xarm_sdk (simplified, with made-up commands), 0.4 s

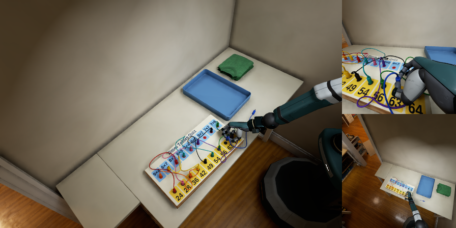R 633 20 92, 46 49 -74, 73 -68 0, 2, tips 17 35 106, 19 58 108, 6 45 62. Base. Camera 760 633 1098, 14 -59 -79, -99 -13 -8
arm.set_servo_cartesian([633.2, 20.2, 91.6, 179.7, -42.0, 47.0])
arm.set_gripper_position(16)
arm.move_thumb(17.0, 34.6, 106.4)
arm.move_index(19.5, 57.8, 108.1)
arm.move_middle(6.4, 45.1, 61.9)
base.move(0.0, 0.0, 0.0)

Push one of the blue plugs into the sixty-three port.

arm.set_servo_cartesian([635.0, 19.4, 72.7, 179.4, -42.4, 47.3])
arm.set_gripper_position(0)
arm.move_thumb(18.1, 42.6, 102.5)
arm.move_index(20.3, 50.0, 104.0)
arm.move_middle(6.3, 44.4, 62.5)
base.move(-0.1, 0.0, 0.0)
